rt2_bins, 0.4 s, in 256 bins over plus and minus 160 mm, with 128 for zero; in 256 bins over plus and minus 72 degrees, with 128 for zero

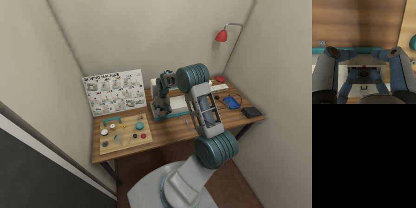R 540 -176 802, 1 0 -100, 82 57 1, 55, tips 0 -37 157, 37 0 158, 0 37 157, -36 0 158. Base. Head -26 47. Camera 11 128 1539, 61 -30 -74, -44 -90 0

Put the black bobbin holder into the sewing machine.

0 128 128 130 128 128 128 161 128 128 128 128 128 128 128 128 128 127 128 127 128 128 128 128 128
